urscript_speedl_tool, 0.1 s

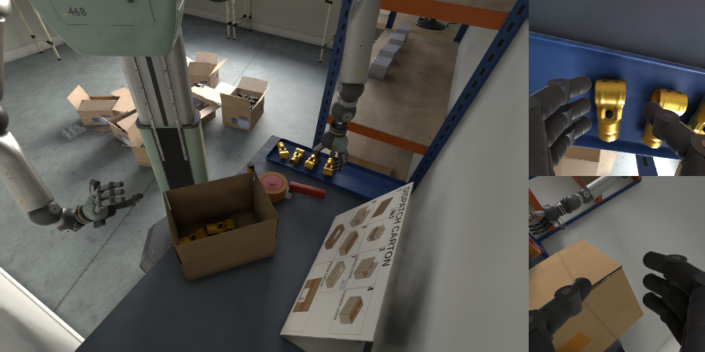R -372 629 519, 88 -46 9, -37 -81 -46, 50, tips 0 -34 145, 23 33 146, 0 33 147, -23 33 147. L 266 710 762, -1 100 1, -94 -1 35, 51, tips 0 35 145, 23 -33 146, 0 -33 147, -23 -33 147. Base. Camera 776, 3 72 70, 100 -4 0

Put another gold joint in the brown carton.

speedl(in_tool([0.000, 0.000, 0.000, 0.00, 0.00, 0.00]), a=5) # right
rq_move(153) # right
set_thumb([0.000, 0.000, 0.000]) # right
set_index([0.000, 0.000, 0.000]) # right
set_middle([0.000, 0.000, 0.000]) # right
set_ring([0.000, 0.000, 0.000]) # right
speedl(in_tool([-0.037, -0.010, 0.017, -0.03, 0.04, -0.21]), a=5) # left
rq_move(153) # left
set_thumb([0.000, 0.000, 0.000]) # left
set_index([0.000, 0.000, 0.000]) # left
set_middle([0.000, 0.000, 0.000]) # left
set_ring([0.000, 0.000, 0.000]) # left
set_base([0.000, 0.000, 0.00])
